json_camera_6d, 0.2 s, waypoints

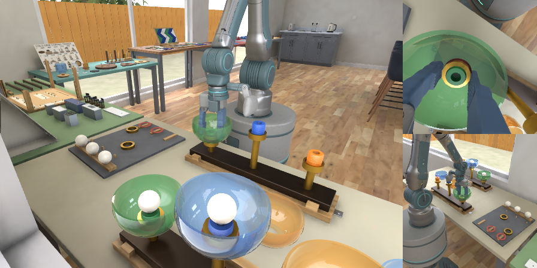R 60 3 830, 4 91 42, 90 15 -41, 54. Base. Camera 484, 1 -90 -44
{"arm": {"position": [0.060, 0.003, 0.830], "rotation": [0.430, -0.395, 0.812, 0.902, 0.146, -0.407], "gripper": 0.054}, "base": [0.000, 0.000, 0.000]}

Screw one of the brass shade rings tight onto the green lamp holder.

{"arm": {"position": [0.052, 0.008, 0.822], "rotation": [0.803, -0.248, 0.542, 0.595, 0.301, -0.745], "gripper": 0.045}, "base": [0.000, 0.000, 0.000]}
